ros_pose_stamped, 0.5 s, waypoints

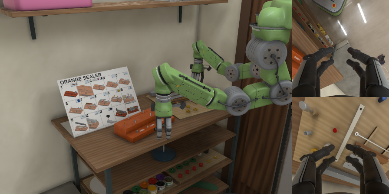R 463 -425 87, 0 2 -100, 16 99 1, 27, tips 18 -21 146, 18 22 147, -18 22 147, -18 -21 147. L 423 360 144, 0 0 -100, -43 90 0, 35, tips 18 25 147, 18 -25 147, -18 -25 147, -18 25 147. Base. Camera 94 1296 716, 37 -85 -38, -92 -39 -1
right_pose: {position: {x: 0.4635, y: -0.4251, z: 0.0873}, orientation: {x: -0.080, y: -0.997, z: -0.007, w: 0.001}}
right_gripper: {position: 0.0271}
right_thumb: {thumb_x: 0.0184, thumb_y: -0.0215, thumb_z: 0.1464}
right_index: {index_x: 0.0184, index_y: 0.0216, index_z: 0.1467}
right_middle: {middle_x: -0.0184, middle_y: 0.0219, middle_z: 0.1467}
right_ring: {ring_x: -0.0184, ring_y: -0.0214, ring_z: 0.1468}
left_pose: {position: {x: 0.4226, y: 0.3598, z: 0.1440}, orientation: {x: -0.219, y: 0.976, z: 0.001, w: 0.000}}
left_gripper: {position: 0.0346}
left_thumb: {thumb_x: 0.0184, thumb_y: 0.0254, thumb_z: 0.1466}
left_index: {index_x: 0.0184, index_y: -0.0252, index_z: 0.1468}
left_middle: {middle_x: -0.0184, middle_y: -0.0252, middle_z: 0.1468}
left_ring: {ring_x: -0.0184, ring_y: 0.0253, ring_z: 0.1468}
base: {forward: 0.0000, left: 0.0000, turn_left: 0.000}

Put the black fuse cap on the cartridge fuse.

right_pose: {position: {x: 0.4791, y: -0.5686, z: 0.0606}, orientation: {x: -0.099, y: -0.995, z: 0.000, w: 0.002}}
right_gripper: {position: 0.0270}
right_thumb: {thumb_x: 0.0184, thumb_y: -0.0216, thumb_z: 0.1464}
right_index: {index_x: 0.0184, index_y: 0.0217, index_z: 0.1466}
right_middle: {middle_x: -0.0184, middle_y: 0.0223, middle_z: 0.1467}
right_ring: {ring_x: -0.0184, ring_y: -0.0215, ring_z: 0.1468}
left_pose: {position: {x: 0.4230, y: 0.3591, z: 0.1441}, orientation: {x: -0.219, y: 0.976, z: 0.002, w: 0.000}}
left_gripper: {position: 0.0351}
left_thumb: {thumb_x: 0.0184, thumb_y: 0.0260, thumb_z: 0.1467}
left_index: {index_x: 0.0184, index_y: -0.0256, index_z: 0.1469}
left_middle: {middle_x: -0.0184, middle_y: -0.0256, middle_z: 0.1469}
left_ring: {ring_x: -0.0184, ring_y: 0.0256, ring_z: 0.1469}
base: {forward: 0.0000, left: 0.0001, turn_left: 0.000}
